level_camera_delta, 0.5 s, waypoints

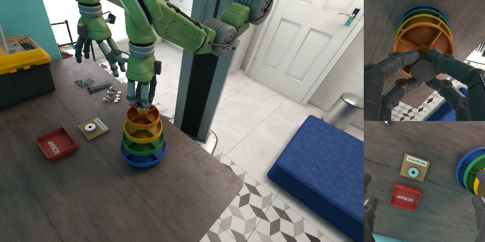R -229 347 596, 0 100 0, 92 0 -40, 126, tips 18 -74 147, 18 74 147, -18 74 147, -18 -74 147. L -70 372 454, 0 100 1, 18 -1 98, 8, tips 20 10 145, 18 -14 146, -18 -10 145, -18 9 145. Base. Camera 632, 9 69 71, 99 -12 0

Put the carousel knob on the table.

R500500500500500500500i500500500m500500500r500500500 L500487500500500500492t498487494i500520491m500517491r500482491 B500500500
